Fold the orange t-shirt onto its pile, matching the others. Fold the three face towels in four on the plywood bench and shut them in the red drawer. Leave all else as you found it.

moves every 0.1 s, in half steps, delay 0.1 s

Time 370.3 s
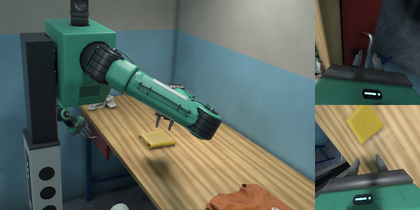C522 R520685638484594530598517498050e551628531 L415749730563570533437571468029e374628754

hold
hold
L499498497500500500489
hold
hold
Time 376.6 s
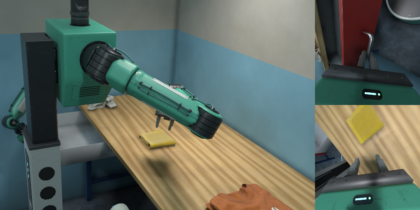C522 R520685638484594530598518498050e551627531 L355749699564569533439572468012e356645734

E573541
hold
hold
hold
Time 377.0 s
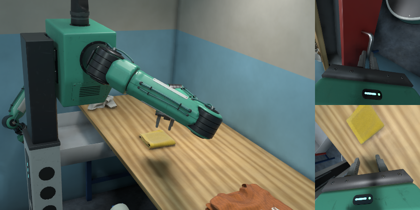C522 R520685638484594530598518498050e551627531 L355749699564569533439572468012e356645734

hold
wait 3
L492498495
L497498499500500504510
L500498500499500503504
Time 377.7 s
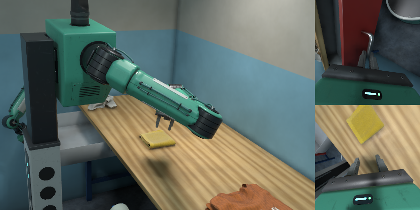C522 R520685638484594530598517498050e551627531 L355749699564570533439572468012e356645734

L500498500499500503511
hold
hold
hold
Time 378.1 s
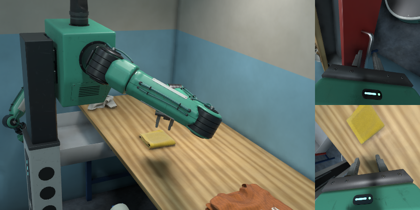C522 R520685638484594530598517498050e551627531 L355749699563571533437571467032e356644735

L498496497
L486484492
L473470487
L467462481
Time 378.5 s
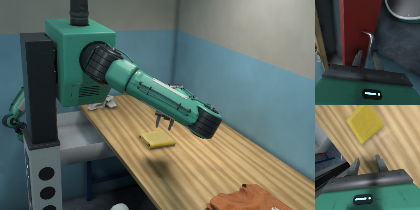C522 R520685638484594530598517498050e551627531 L354748698563571533437571467032e355644735

L469460482498500501503
L488454496491494508500e502462529
L506446510483490518500e510430553
L515442516479488523500e502398560
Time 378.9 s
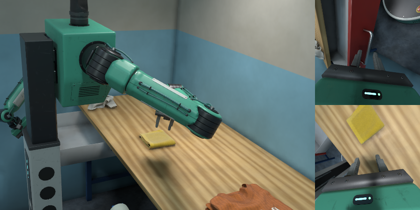C522 R520684638484594530598517498050e551627531 L348739696560573532436568464035e353639737

L515438516477488524505e495384553
L515440516478488521500
L516444514480488520500
L510464508487492513500
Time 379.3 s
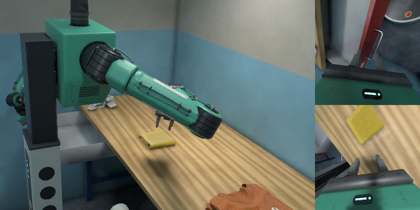C522 R520685638484594530598517498050e551627531 L352727700543587524430549449040e354616749

L504486502495498503500
L499498498
hold
hold
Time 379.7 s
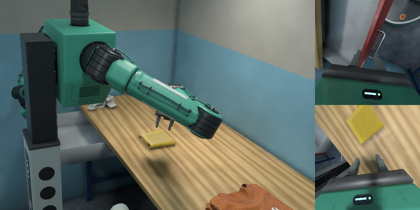C522 R520685638484594530598517498050e551627531 L353722701538591520429542443040e354607751

hold
L501500497
L499502498
hold
hold
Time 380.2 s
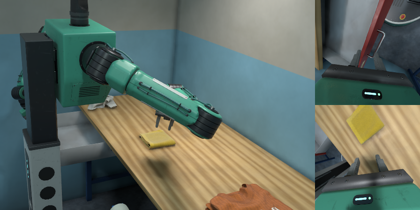C522 R520685638484594530598517498050e551627531 L353722701538590520429542443040e354607751

hold
L526492512496490505500
L551486525489478509503
L564482530486474509500
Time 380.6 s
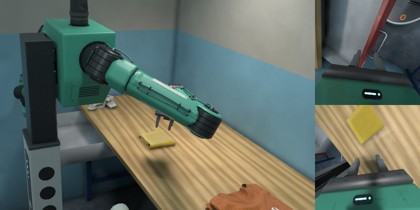C522 R520684638484594530598517498050e551627531 L356722703535592520431539439042e355605752

L564482530486474509500
L561482530488474510500
L560482528486474511503
L560482528485474510500
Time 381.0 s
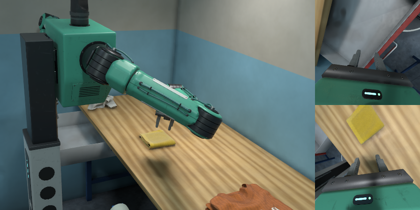C522 R520685638484594530598517498050e551627531 L370718710524596516442527423047e355591754

L561482530486474509500
L561482530488474510500
L560482531488474510504
L559482529486472509500
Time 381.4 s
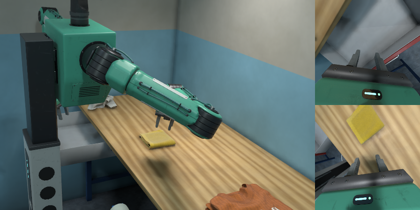C522 R520685638484594530598517498050e551627531 L383715717514599510457515411051e355581753

L557484526488474507500
L536490515492484505500
hold
hold
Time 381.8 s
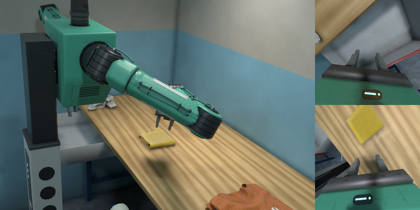C522 R520685638484594530598517498050e551627531 L393712722508600504470506405050e356578753

L498498497
R500498493 L504496495500498500500
R506494472506498501500 L535494488499492503500
R511488450511496502500 L568490481499484503500
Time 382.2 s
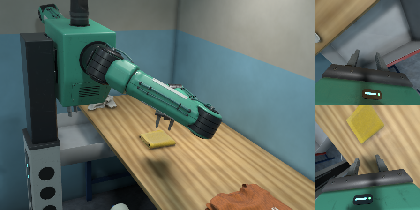C522 R520684638484594530598518499050e551627531 L394712722508600504472506404050e356578753

R515484438514494503500 L583488474499480503500
R513484438514494503500 L584488473498480501497
R514486439514494503500 L586488474497480502500
R515486441514494503500 L585488477497482502500
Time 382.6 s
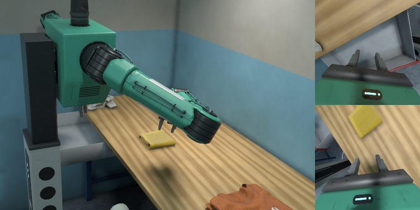C522 R524681625481590539598519504050e547623514 L412710717506600504485504401047e357587755

R514486439515494505500 L585488477499482503500
R512486440513494506500 L585490477499480503500
R514486439512494504500 L585488477498480501500
R512486440514494503500 L585488477498480501500e549574507
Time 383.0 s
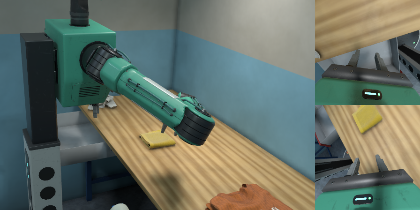C522 R527679613476585547597521511050e539616497 L431708712503600502500502400047e363603756

R514486439514494503500 L585490477498480501500e560574505
R514486439514494503500 L585490477498480501497
R512486440514494503500 L584488475498480504500
R511486446512494504500 L586490474499482503500
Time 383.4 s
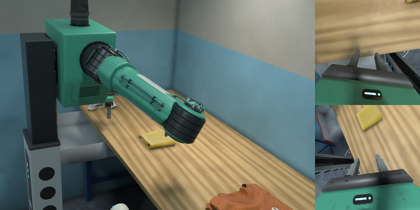C522 R531676600472580554596522517050e529607483 L449706707501600501515501401044e374619757

R509490466 L585496465501484502500
R501496487503500501500 L583502455506488501500
L584504449508490502500
L584504449508490502500
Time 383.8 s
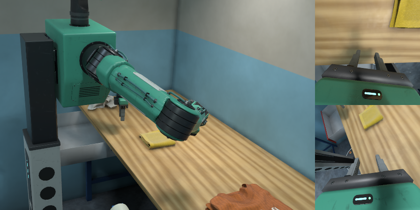C522 R532674594471577557596522520050e523602477 L468705699499600503526503403044e392636754

L584504449507490503500e607558460
L581504449507490503500e605548457
L581504449508490502500e604544451
L584504449507490500500e601538446
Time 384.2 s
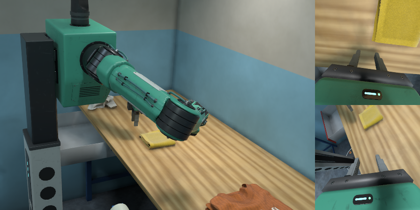C522 R532674594471577557596522520050e523602477 L486707688496600508533509406044e415649745

L584504449507492500500
L582504450508490502500
L582504450508490502500
L584504449506490501500
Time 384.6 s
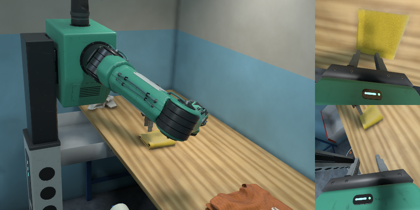C522 R532674594471577557596522520050e523602477 L504708677493599514539515409044e436656733

L584504449506490501500
L575506455506492501500
L548516467504496500500
L518530484502498499500
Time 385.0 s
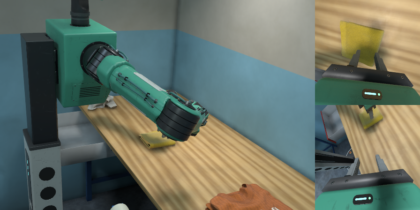C522 R532675593470577557596522520050e523602477 L522710667490598518545520413044e454658718

L503538493e504506488
L500536496
L498522497
hold
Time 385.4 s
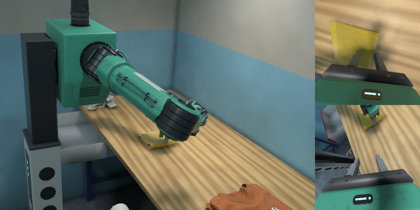C522 R532674594471577557596522520050e523602477 L523717665490598518545520413044e456660714

hold
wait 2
L498498501
R497498502 L499498503
R496498505 L498498504
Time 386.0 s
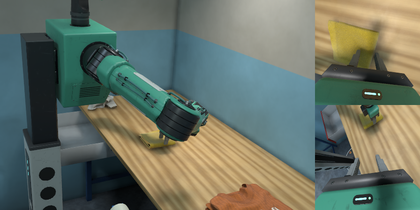C522 R532674594470577557596522520050e523602477 L523717665491598518545520413044e456660714

hold
L497498502
hold
hold
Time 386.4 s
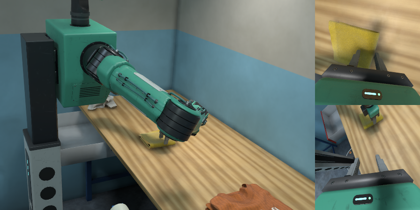C522 R532674594470577557596522520050e523603477 L523717665491598518545520413044e456660714

L497506499
L496514498
L498518497
L498518497
L498518497
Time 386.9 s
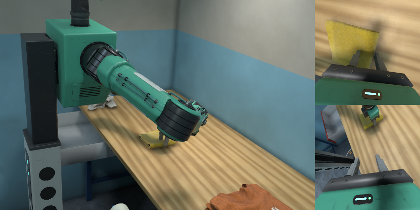C522 R532674594470577557596522520050e523603477 L523720665491598518545520413044e456661713

L497518499
L497510499
hold
hold
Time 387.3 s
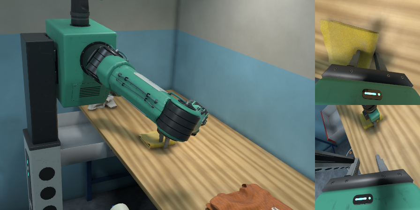C522 R532674594471577557596522520050e523603477 L523723665491598518545520413045e455662712

L497504502500500500496
L495502503503500501493
L495502503504500502500
L495504503504500502495
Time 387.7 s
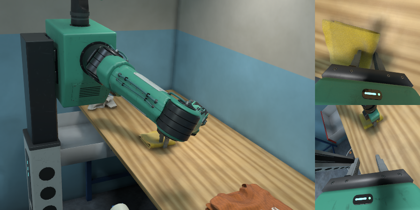C522 R532674594470577557596522520050e523603478 L523723665490597520545522414038e456661712

L494502506504500502500
L494502506504500502496
L494502506
L494502506500498500496
